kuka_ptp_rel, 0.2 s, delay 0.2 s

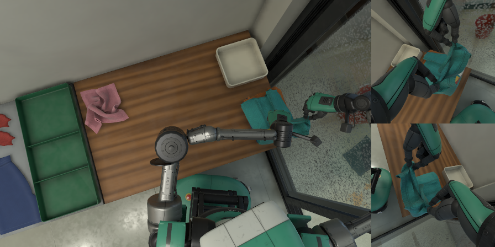R joints 119 62 -101 88 122 -82 -37, 504 -273 222, -23 -10 -97, 40 90 -19, 0, tips 15 37 125, 17 52 126, 6 45 62, -10 43 56, -22 41 51. L joints 119 6 -93 92 86 -74 78, 446 -158 222, -23 -10 -97, -95 24 20, 0, tips 15 -34 124, 17 -49 125, 7 -45 63, -11 -43 56, -22 -42 51. Torso joints 204. Base. Camera 280 180 1164, 16 1 -99, 9 -100 0

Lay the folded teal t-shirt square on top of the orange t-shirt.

R: PTP_REL {A1 -1.62, A2 -4.52, A3 -0.27, A4 -4.90, A5 -0.10, A6 -0.74, A7 -0.29}
L: PTP_REL {A1 -2.31, A2 1.42, A3 0.08, A4 -2.15, A5 0.90, A6 1.20, A7 -3.66}
